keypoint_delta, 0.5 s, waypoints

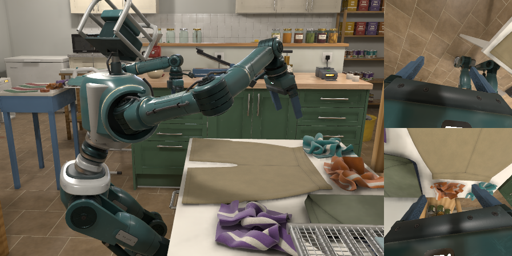R 309 260 1098, 36 93 10, -29 1 96, 110. L -77 370 1722, 0 100 0, 29 0 -96, 110. Base. Camera 1312, 0 28 96, 100 0 0

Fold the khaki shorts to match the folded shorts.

R500500501500500500500501500 L500501501500499500500500500 B532558475
